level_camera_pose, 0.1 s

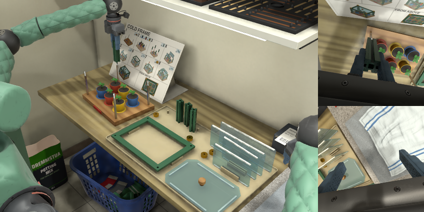R 379 673 675, 15 94 31, 39 23 -89, 110. L -212 686 1579, 0 100 0, 61 0 -79, 24. Base. Camera 920, 0 55 84, 100 0 0
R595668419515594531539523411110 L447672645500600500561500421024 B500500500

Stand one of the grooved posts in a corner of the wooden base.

L447674645500600500561500421000
